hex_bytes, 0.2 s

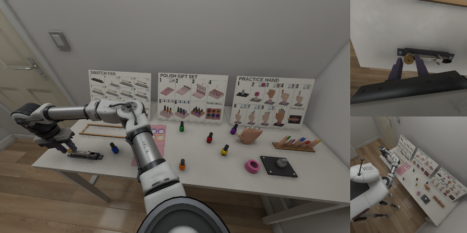R -509 494 311, 0 100 0, 97 0 23, 33. Base. Camera 545, 0 67 74, 100 0 0

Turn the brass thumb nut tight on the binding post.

7F780A7FD7FD8012CFB34800800800
